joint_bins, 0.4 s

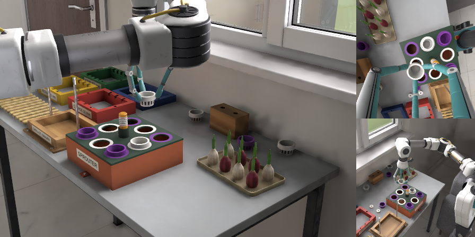R joints 101 26 -83 87 -88 99 107, 563 -23 184, 1 0 -100, -69 72 -1, 45, tips 0 -29 199, 25 14 199, -25 14 199. Torso joints 254. Base. Camera -128 -1004 605, 59 72 -38, 78 -63 0

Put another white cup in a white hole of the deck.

132 135 128 184 140 125 203 44 128 128 128 128 128 128 128 128 128 127 128 128 128
